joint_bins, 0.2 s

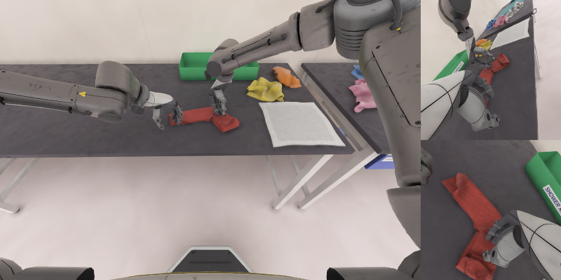R joints 108 32 -112 84 113 -54 34, 674 -45 43, -43 -24 -87, 76 43 -49, 23, tips 15 31 134, 25 70 135, 7 70 135, -12 70 132. L joints 93 73 -101 131 62 -34 45, 569 151 73, 0 -1 -100, -67 74 0, 40, tips 14 -23 134, 25 -79 135, 6 -79 135, -11 -79 132. Torso joints 585. Base. Head 0 49. Camera 134 1 480, 66 0 -75, 0 -100 0

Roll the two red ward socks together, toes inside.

129 129 126 132 120 138 134 56 128 128 128 128 128 128 128 128 128 128 128 128 128 128 128 128 128 128 128 98 128 128 128 128 128 128 128 128 128 128 128 128 128 128 128 128 128 128
